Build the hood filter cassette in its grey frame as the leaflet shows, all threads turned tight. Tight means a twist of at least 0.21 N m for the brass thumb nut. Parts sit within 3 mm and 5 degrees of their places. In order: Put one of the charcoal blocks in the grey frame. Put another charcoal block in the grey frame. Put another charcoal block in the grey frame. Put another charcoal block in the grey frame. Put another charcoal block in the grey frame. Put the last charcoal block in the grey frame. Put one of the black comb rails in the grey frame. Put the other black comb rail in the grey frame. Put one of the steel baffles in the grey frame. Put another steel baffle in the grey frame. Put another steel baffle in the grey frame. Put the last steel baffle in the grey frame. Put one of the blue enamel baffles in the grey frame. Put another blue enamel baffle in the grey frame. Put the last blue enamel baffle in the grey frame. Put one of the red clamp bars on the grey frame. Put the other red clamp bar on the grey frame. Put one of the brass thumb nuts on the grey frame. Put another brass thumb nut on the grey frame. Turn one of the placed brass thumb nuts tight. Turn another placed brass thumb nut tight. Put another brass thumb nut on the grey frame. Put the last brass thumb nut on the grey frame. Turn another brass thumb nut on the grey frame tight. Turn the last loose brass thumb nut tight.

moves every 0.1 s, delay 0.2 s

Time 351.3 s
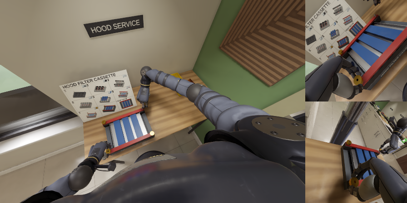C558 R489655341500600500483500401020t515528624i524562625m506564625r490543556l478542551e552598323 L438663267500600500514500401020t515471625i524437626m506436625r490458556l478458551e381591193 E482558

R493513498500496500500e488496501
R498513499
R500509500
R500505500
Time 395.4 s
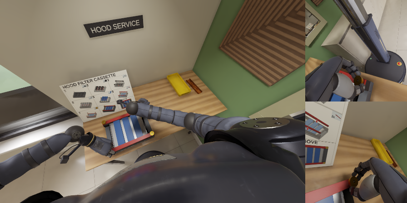C558 R482666339500600500535500594024t513526625i523567625m505563625r490543556l478542551e552622297 L437666267500600500407500537023t520473625i524435625m506435625r490457556l478458551e373585222 E482558

R502500500500457500500t501501500i500499500m501503501r500498509l501498506e543485517 L501500500500499501500t497503500i500497500m500497500r500502506l501502505
R502500500500457500500t501507500i500495500m501497501r500498508l501498507 Lt498501500r500501504l501501504
R502500500499466501500t500506500i500495500 L501500499500500500500
R500500499499478501500t500506500i500495500m500495500 L499500499500494500500t499500500r500502503l501501503
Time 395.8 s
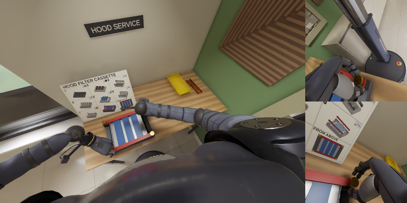C558 R482666339500600501493500600033t515522624i523570625m506570625r490541560l478540554e564618301 L438666267500600500407500536031t517477625i524431625m506430625r490458558l478460553e373585223 E482558

R500500500500490500500t500501500i500495500m500494500 L498500500500483500500r500502504
Ri500495500m500494500 L499500499500469500500l500501503
R500500500t500507498i500497499m500497499 L500501499500456500500t500498500i500501500m500501500r500499503l500500502
R500500499500503500500t501519494i499494497m500494496r500501498l500501498 L500500499500456500500t500494500i500505500m500505500
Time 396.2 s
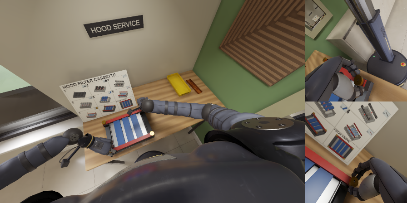C558 R482666338500600500459500591023t516527625i523565626m506564626r490540566l479539559e573613305 L438666267499600500403500525032t515477625i524430625m506430625r490461563l479461557e372584220 E482558

R500500499500507501500t502529490i498489496m499489494r500500497l501500497 L501499499501465500500
R500500500500511501500t502530489i498487496m499487494l501500497 L501499500501479500500t499494500i500505500m500505500
R500499501500515500500t503528490i498487496m499486494r500500497l501501498e488506496 L500499500500491499500t500499500i500505500m500505500
R500499501500517499500r500500497l500500498 L500500500i500505500m500503500
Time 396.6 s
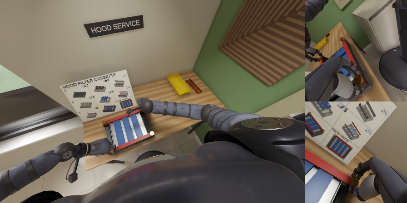C558 R482666339500600500463500593019t515529624i523563625m506564625r490540564l479539558e572614304 L437666266499600500406499466024t515473625i524434625m506433625r490460566l479461559e370578209 E482558

R501500501500518500500m500485493l500500498 Lt501496499i499501500m500502499
R501500500500518500500t507528489r500500497l500500498 L500500500500503501500t501485496i498505498m499506497r500500498l500500499
R501499500500518500500 L500500500500507501500t502474491i498510496m499511495r500500497l501500497
R501499500500518499500t510528490r500501497l500501498 L500500500500511500500t503470489i498514495m499514494
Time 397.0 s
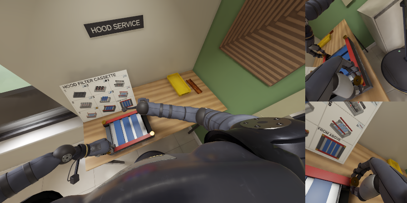C558 R482666338499600500490500599018t511530624i524562625m506564625r491540560l479539554e566618301 L438666266500600500409500459022t515473625i524436626m507435626r490460566l479461559e371577207 E482558

R501500501500518499500 L501500500500515500500r500500497l501499497
R502500501500518500500t512527490m499484493l500501498e483503496 L501500500500517500500i498515495r500500497l500500497
R503499500500518500500t514528489r499501499 L501499500500517500500t501472489
R502500500500516499500 L501499500500517500500r499500497l500500498
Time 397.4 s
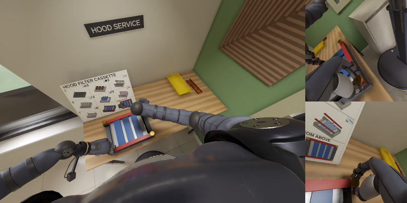C558 R482666339499600500516500599017t509530624i524561625m507564625r491541557l479541552e559621298 L438666267500600500403500476018t517470624i524436625m505437625r491460562l479461556e371578210 E482558

R502500500500512500500 L502499500500518500500
R500499500500507500500t514528489i497487495m499487494r500502499l500501499 L502499499500518500500t497474490r500499497l500499498
R499500500500503500500 L501500499500518500500
Rt515528489 L501500499499518500500
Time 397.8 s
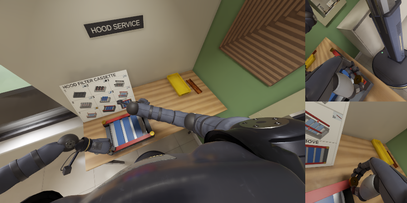C558 R482666339500600500536500593017t510530624i524562625m506562625r490541557l478541551e553622296 L437666267500600500400500502016t520469624i525437625m505438625r490460559l479461553e371581214 E482558

L501499498499518500500t494473490m501509496r500499498l500499499
Rt516528488 L501499498500516500500
L501500498500512500500t492473489r499499499l500499499e501502511
Rt517528488 L501500498499508500500
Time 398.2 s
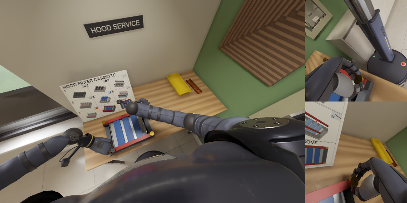C558 R482666338500600500537500593017t510530624i523562625m506562625r490543556l478542550e552622296 L437666267500600501404500528016t521469624i525436625m505440624r490459557l478459552e372584219 E482558

Lt491473489r499499499
R499499500
Rt518529489 L500499497t490473488l500499500
R500500500500500500500 L500500500500500500500
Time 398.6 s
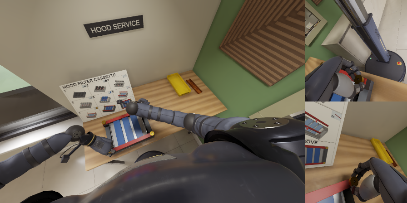C558 R482666338500600500537500593017t511530624i523563625m506562625r490543556l478542550e552622296 L437666267500600500407500536016t520469624i525436625m505440624r490458556l478459551e373585223 E482558

Lt489474489
hold
Ri497484494m500490496
R497500501
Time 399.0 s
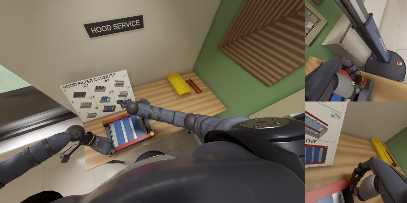C558 R483666338500600500537500593016t514531624i524564625m506559624r490543556l478542550e552622296 L437666268500600500407500536017t518470624i525436625m505439625r489457556l478458551e373585223 E482558

Rt515528488i497483494m500493497
Rt510519494i498488497m500496498 L500500499t496483495i498510497m501505498
R496500502t502505499i500497499m500499499 L501500498500502500500t498496499i499502499m500501499
Rt500499500i500501500m500501500 L501500497t500501500i500499500m500499500
Rt501498500i500503500m500502500 L500500497t500502500i500497500m500497500
R496499501500501501500t502497500i500504500m500503500 Lt499502499i500496500m500496500
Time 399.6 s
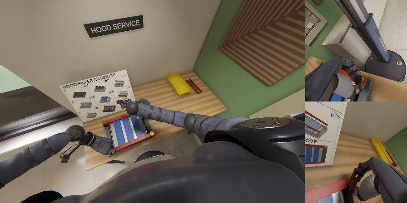C558 R483666338500600500537500593017t513530624i524565625m506559624r490543556l478542550e552622296 L437666267500600500407500536018t518471625i525436625m505439625r489457556l478458551e372585223 E482558

Rt502495500i500505500m500506500r500500501l500500501 Lt499503499i500494500m500495500r500500501l500500501
Rt502493500i500505500m501510501r500498504l500498504 Lt498506499i500495500m501492500r500500503l501502503
Ri500503500m501510501r500499503l501497504 Lt498504500i499496500r500501504l501502506
Rt501498500m501506501r500498506l500499503 Lr500502506l500501503
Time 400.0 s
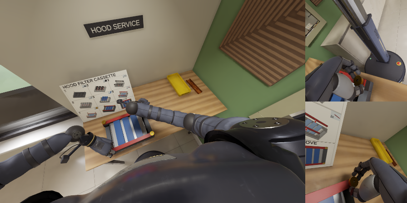C558 R482666339500600500538500593026t514525624i524569625m505564624r490543556l478542551e551622296 L438666267500600500407500537026t518474624i525432625m505435625r489457556l478458551e373585223 E482558

Rt500502500i500499500m500500501r500500504l500500502 Li499500500r500501504l501502503
R501500500500499500500m500498500r500500504l500500502 Lt499500500r500499503l501501503
R500501500500496500500t500502500m500498500r500500502 Lm501500500r500500502l501501503
R500501500500486500500r500500502l500500502 Lr500500502
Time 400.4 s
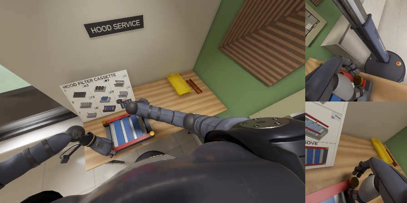C558 R482666339500600500538500593036t515521624i524571625m506572625r490541562l478540555e551622296 L438666267500600500407500537035t516479624i524428625m506428625r490459562l478460556e373585223 E482558

R500500500500474500500 Ll500500502
R501500500500461500500r500500502l500500502e539488516 Lr500500501
R502500500500455500500t500505500i500495500m500495500r500499502l501499502 Lr500501501
R502500500500461500500r500499501l501499502
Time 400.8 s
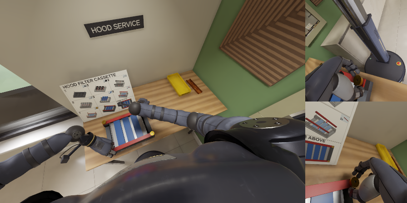C558 R482666339500600500517500599033t515523624i524571625m506570625r490541565l478540557e558621298 L438666267500600500407500537035t515479624i524428625m506428625r490459565l479461559e373585223 E482558

R500499500500473501500t500505500i500495500m500495500 Lr500501501
R499499500500487501500t500499500i500495500m500495500
Rt500499500i500495500m500495500
Ri500497500m500495500
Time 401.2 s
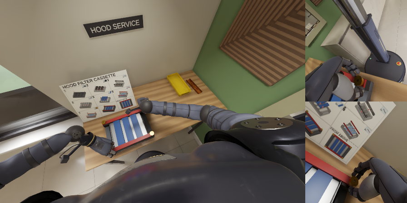C558 R482666338500600500462500593024t515526625i524566625m506566625r490540566l479539559e572614304 L437666266500600500407500537035t515479624i524428625m507428625r490460566l478461560e372585223 E482558

Rt501509498i499497499m500498499r500500499
R501500499500504500500t502521494i499493497m499494496r500500497l500501498
R500500499500509500500t503530489i498488495m499489494l501500497
R500500500500513500500t503528490i498487495m499487494r500500497l501500497e489505496
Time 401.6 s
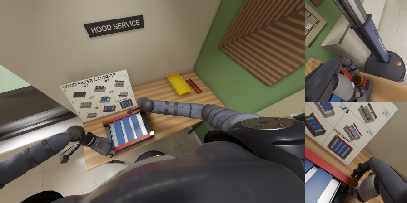C558 R482666339500600500459500591022t515525625i524563626m506562626r490540566l479539560e573614304 L438666267500600500407500537035t515479624i524428625m507428625r490460566l478461560e373585223 E482558

R500500500500516500500t503526491r500500497l501501497
R500500500500518500500t504525491i498488496r500500497l500500498
R501499500500518500500t506527490i498488496m500486494r500500497l500500498
R501499500500518500500r500500497l500500498
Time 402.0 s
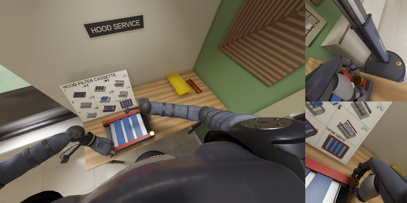C558 R482666339499600500477500597019t513529624i524562625m506563625r490540562l479539556e569617302 L438666267500600500407500537035t515479624i524428625m507428625r490460566l478461560e373585223 E482558

R501500500500518500500l500501498
R501499500500518499500t509526491r500501498l500501498e483504496
R501499500500518499500
R501500500500517500500
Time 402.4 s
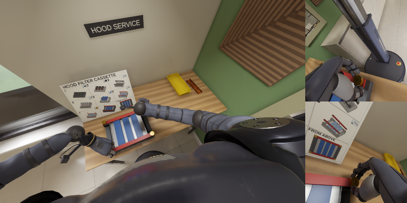C558 R482666339499600500503500600018t510530623i524561625m506563625r491540559l479540553e562620299 L438666267500600500407500537035t515479624i524428625m507428625r490460566l478461560e373585223 E482558

R502500500500517500500t512526491m499485493r499501499l500501499
R503500500500514500500
R502500499500510499500t515526490r499501499l500501499
R500499500
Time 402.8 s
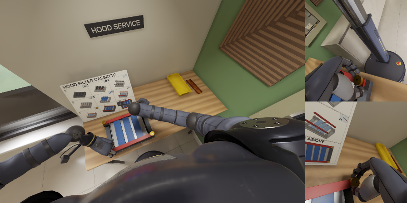C558 R482666339499600500529500596017t508530623i525560625m507564625r490541557l479541552e554622296 L438666267500600500407500537035t515479624i524428625m507428625r490460566l478461560e373585223 E482558

Rt514526490i497486495m499487494r500501499
hold
hold
Rt510518495i498491497m500491496
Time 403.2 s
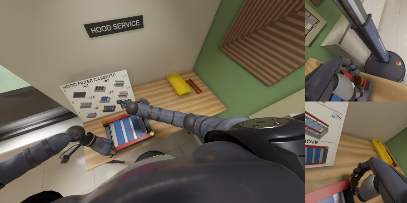C558 R482666339500600500537500593017t510530623i524562625m506562624r490542556l478542551e551622295 L438666267500600500407500537035t515479624i524428625m507428625r490460566l478461560e373585223 E482558

Rt502504499i499498499m500498499
Rt500499500i500501500m500501500
Rt500498500i500503500m500502500
Rt501497500i500504500m500503500
Rt502496500i500505500m500505500r500499501l500500501
Rt504494500i500506500m500507500r500499504l500498504
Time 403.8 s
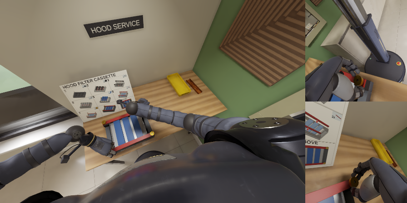C558 R482666339500600500537500593021t509527624i524564625m506564625r490542556l478542551e551622295 L438666267500600500407500537035t515479624i524428625m507428625r490460566l478461560e373585223 E482558

Ri500505500l500499503
Rt503498500i499503500r500499507l501498505
Rt502501501i499500501m500500501l500500503
R500501501r500499505l500500503
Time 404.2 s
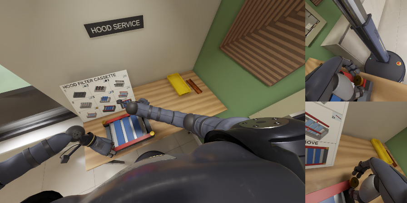C558 R482666339500600500537500593035t513521624i524571625m506571625r490541560l478540554e551622295 L438666267500600500407500537035t515479624i524428625m507428625r490460566l478461560e373585223 E482558

R501501501500496500500i500499500m500499500r500500502l500500502
R501500501500485501500
R501500500500473501500r500500501e529493512
R501500500500460500500l501500501
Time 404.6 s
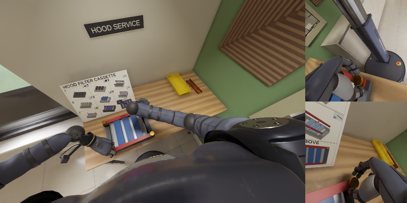C558 R482666339500600500532500595033t514523625i524570626m506570625r490540565l478540558e552622296 L438666267500600500407500537035t515479624i524428625m507428625r490460566l478461560e373585223 E482558

R501500500500455500500t501506500i500495500m500495500l501499501
R501500500500462500500
R500499499500475500500t500506500i500495500m500495500
R500499500500489500500t499500499i500495500m500495500
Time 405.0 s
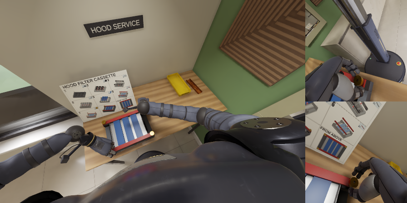C558 R482666339500600500475500597028t515525625i524568625m506568625r490540566l479539559e567617302 L438666267500600500407500537035t515479624i524428625m507428625r490460566l478461560e373585223 E482558

R499500501499497501500i500495500m500495500
Ri500499500m500495500
R500500500500501500500i500501500m500498500
R501500499500505500500t501511498i499496499m500497499r500500499e497500501
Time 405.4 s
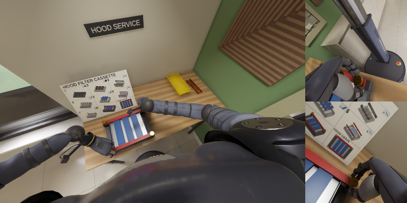C558 R482666339500600500459500591023t515525624i524563626m506563625r490540566l479539559e573614304 L438666267500600500407500537035t515479624i524428625m507428625r490460566l478461560e373585223 E482558

R500500499500509500500t502520495i499490497m500494496r500500497l500500498
R500500500500513500500m499493496l501500497
R500500500500517500500t503520495i498490497m499491496r500500497
R500500500500518500500t504521494m499490496r500500497l501501497
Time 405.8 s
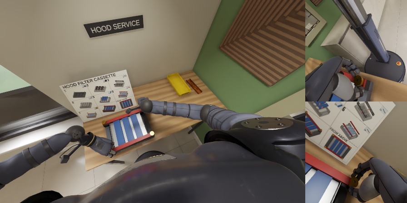C558 R482666339500600500468500595020t514526624i524562625m507562625r490540565l479539558e571615304 L438666267500600500407500537035t515479624i524428625m507428625r490460566l478461560e373585223 E482558

R500500500500517500500t505524492i498489496m500489495r500500497
R500500501500518500500t506526491i498488495m500487494r500500497l500500498
R500500501500518499500t508526491i497487495r500500497l500500498
R500499501500517499500t509526491m499487494l500500498
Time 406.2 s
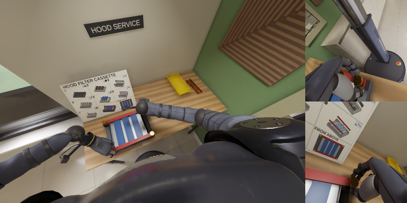C558 R482666339499600500491500600019t512528624i524561625m506562625r490540561l479540555e565618301 L438666267500600500407500537035t515479624i524428625m507428625r490460566l478461560e373585223 E482558

R501499500500518500500t510526491r500501497l500501498
R501500500500518500500e483503496
R502500500500517500500t512526491m500486494l500501499
R502499500500513500500
